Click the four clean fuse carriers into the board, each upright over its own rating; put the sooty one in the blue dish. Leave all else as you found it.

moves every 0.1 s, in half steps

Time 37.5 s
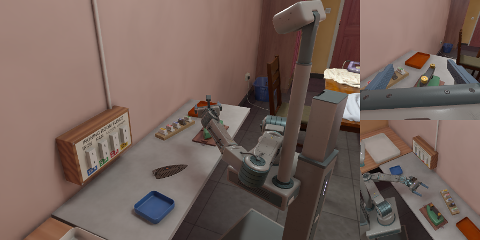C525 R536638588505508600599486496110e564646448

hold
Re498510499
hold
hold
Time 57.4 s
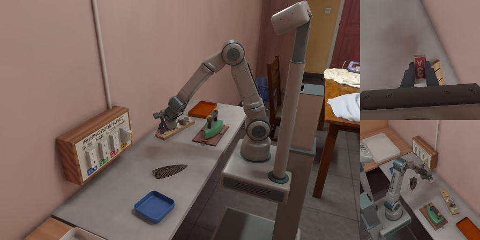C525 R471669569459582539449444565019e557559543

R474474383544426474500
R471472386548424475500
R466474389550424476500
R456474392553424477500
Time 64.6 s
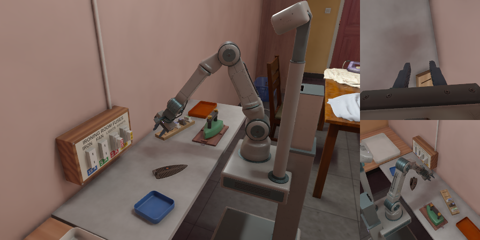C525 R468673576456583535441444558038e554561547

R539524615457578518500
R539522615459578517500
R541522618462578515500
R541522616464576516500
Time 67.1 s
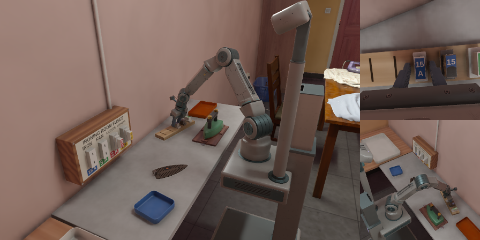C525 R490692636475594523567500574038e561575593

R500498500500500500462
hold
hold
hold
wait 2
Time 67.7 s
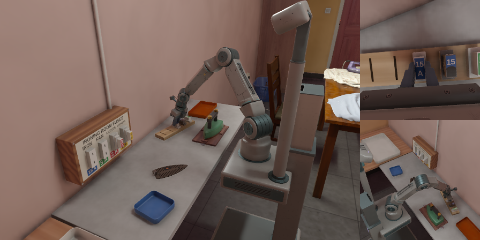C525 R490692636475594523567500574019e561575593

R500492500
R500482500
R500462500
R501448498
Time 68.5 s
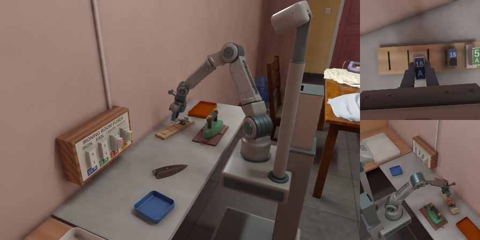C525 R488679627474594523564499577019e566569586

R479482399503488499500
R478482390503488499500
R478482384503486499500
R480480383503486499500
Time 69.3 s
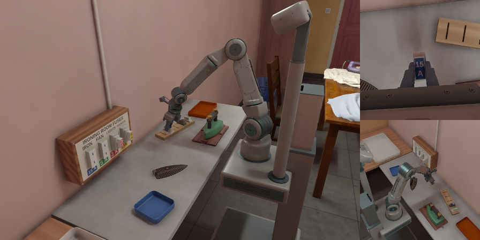C525 R480670577470593522547495588019e564559561

R482476383504484501500
R482476383506484502500
R483476379505484504500
R486474378505482504500
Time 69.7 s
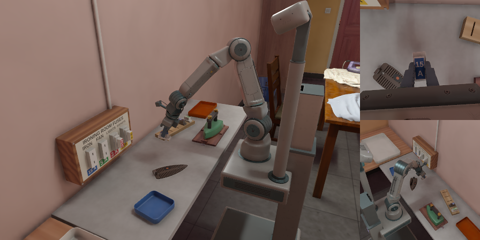C525 R476665550466591522536492593019e565557551

R488474379507480504500
R487476381506480506500
R490476384506478506500
R493476395506480506500
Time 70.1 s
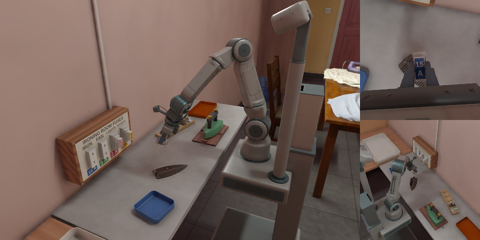C525 R474659525458589521522487597019e564556544

R495482417505484506500
R495488442503488505500
R499494470
R499498489500498500500
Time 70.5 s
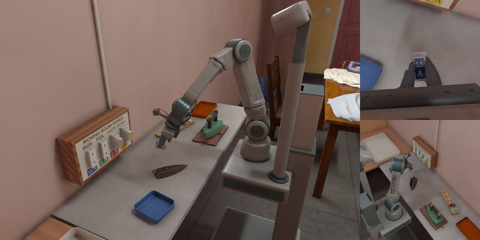C525 R474657514455587520515486598019e562557541

R501500498500498500500
R500500500
hold
hold
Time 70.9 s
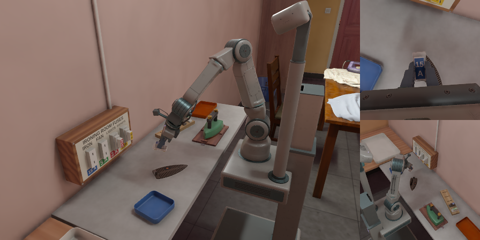C525 R474657514454587519515486598019e562557541

R496498499501502503500
R489498494501504504500
R471496485503510511500
R451496476507516519500
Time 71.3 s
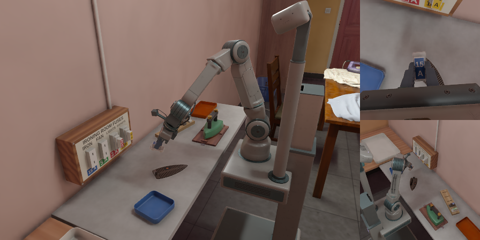C525 R469656512450584523521485597019e559558540

R430494463509520530500
R414492454512522542500
R407490450516520549500
R405490449520518557500
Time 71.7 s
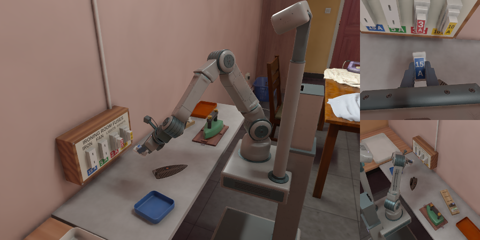C525 R450655502432562540540486590019e543566531

R408490446523512562500
R411490443525506567500
R416488440528500572500
R424490436528496576500
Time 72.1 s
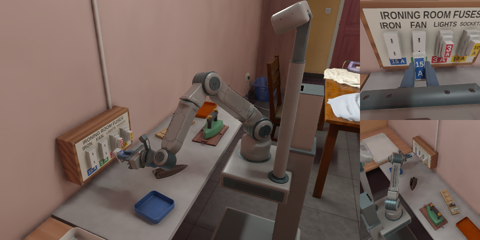C525 R431653489414514550549493587019e526583512

R433492439527492574500
R441494448526490565500
R453496469519490548500
R464498487511494531500
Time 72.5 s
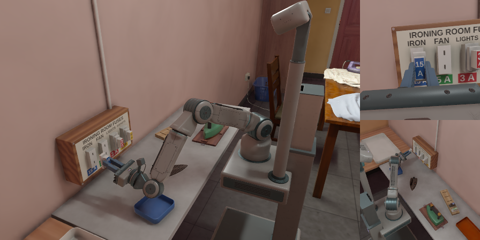C525 R420652479415470543545500589019e517607497

R477498499506496514500
R487500502503498505500
R494498505
hold
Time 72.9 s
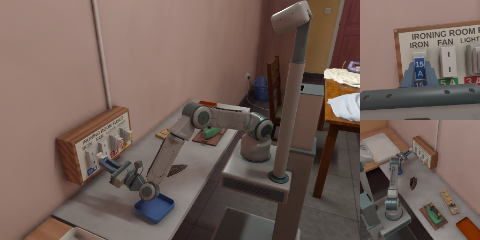C525 R417652479416465542544500590019e515611496

hold
hold
R499500504
R496500505501502498500
R490498505503502499500
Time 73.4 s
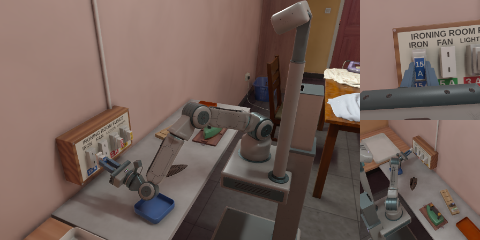C525 R416652480416466542545500589019e515611496

R486498506
R485500508
R485498508
R487498508
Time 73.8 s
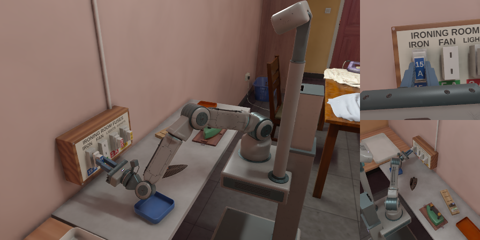C525 R413652481416465542545499589019e514613497

R491500508
R494500506
hold
hold
hold
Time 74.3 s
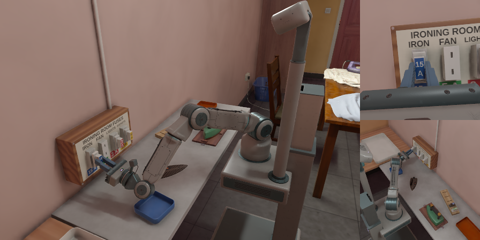C525 R412652481416465542545499589019e513613497

R490498505
R482498509
R477498512
R475498513
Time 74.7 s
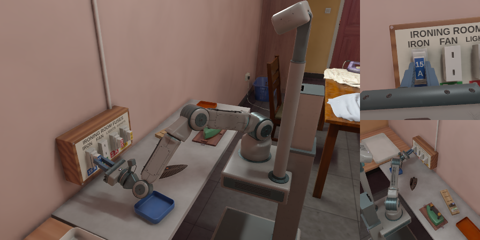C525 R410652482416466542545499589019e512614498

R474498515
R474498515499500497500
R472496516
R469496518
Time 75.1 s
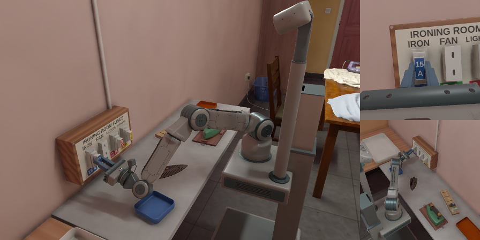C525 R410652482416465542545499589019e512615498

hold
hold
R477498514
R486498510500500500500
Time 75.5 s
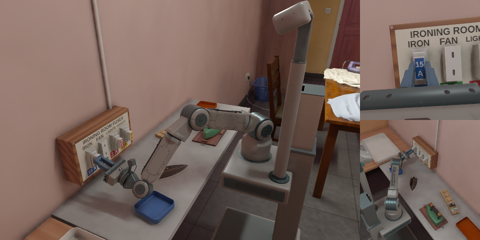C525 R410652482416466542545499589019e512615498

R494500505
R501500503
R503500503
R504500501500500500500
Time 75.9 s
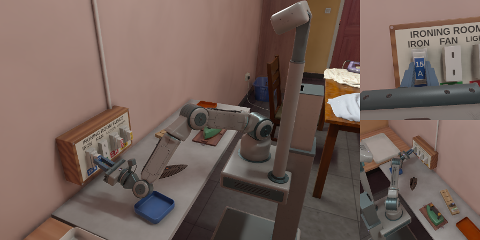C525 R410652482416466542545499590019e512614498

hold
hold
R504500501500502500519
hold
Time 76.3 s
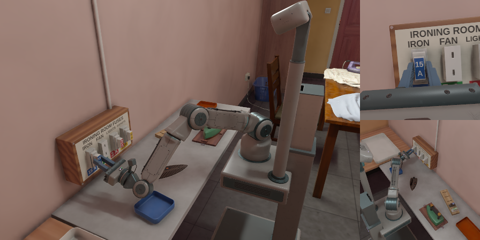C525 R411652482416465542545499589037e513614498

hold
R501500498
R503500497
R510500495
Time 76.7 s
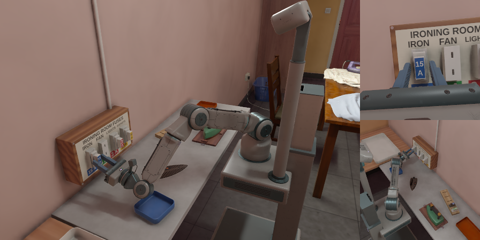C525 R412652482416465542545499589038e513614498

R524500489
R540500481
R541498482
R529498486
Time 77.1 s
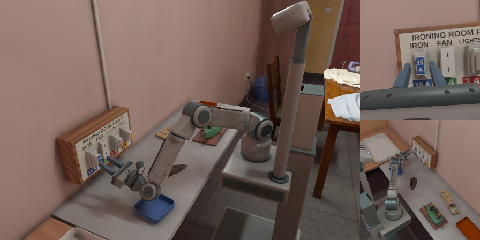C525 R419651478416466542545499589038e515611496

R516500495
hold
R507500513499500497500
R516502530495502494500
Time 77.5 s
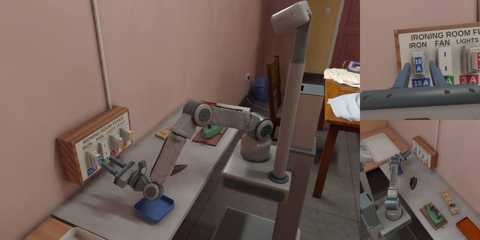C525 R421652479416467542545499589038e516609496

R529506555493502489500
R541510582491502482500e518434543
R551512604490504478500
R556514614487506475500
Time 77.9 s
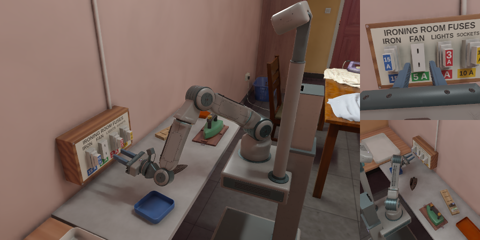C525 R431654498413482546547499588038e519596505

R557516619485506474500
R558514623485506474500
R556514622485506474500
R556516620483506474500
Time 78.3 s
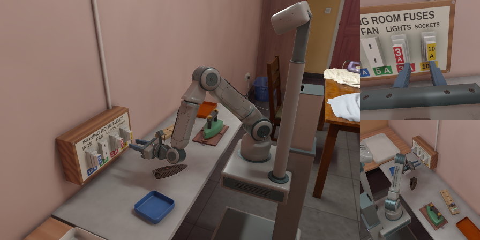C525 R443658524413504550550499587038e526580521

R556518620483506474500
R556518622483508474500
R554518622483508474500
R555518620484508472500
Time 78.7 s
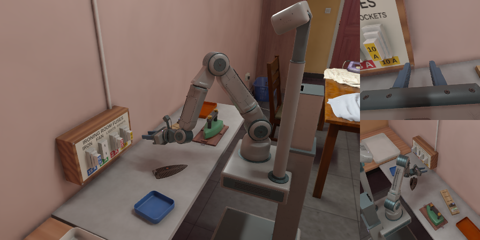C525 R455662551419527552554500584038e538569536

R556518620483506474500
R556518620483506474500
R556518620481508473500
R555520618481508475500
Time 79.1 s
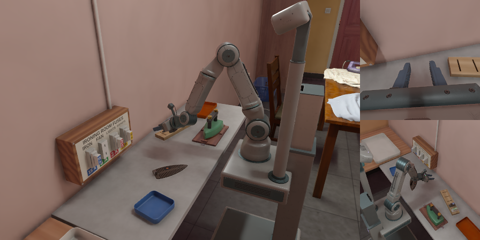C525 R467666577429549551558500581038e552561547

R557522619483506476500
R559522619483506476500
R559520619481506475500
R558522617481506475500
